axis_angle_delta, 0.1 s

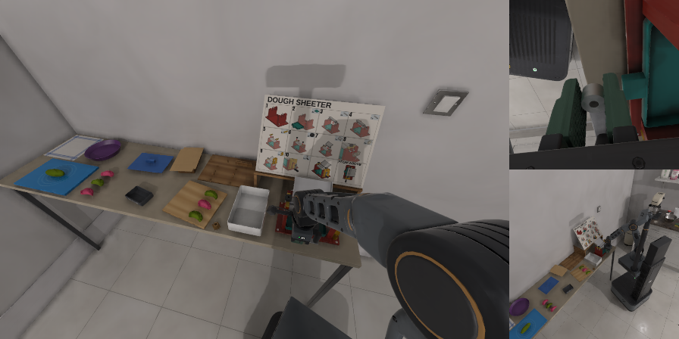R 332 252 77, 0 1 -100, 94 35 0, 19. Base. Head 33 44. Camera 9 212 669, 60 39 -69, 55 -84 0

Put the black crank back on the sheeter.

position: 1.4 -2.7 3.8; rotation: 0.90 0.44 -0.01 6.0; gripper: 0.0
base: 0.0 0.0 0.0
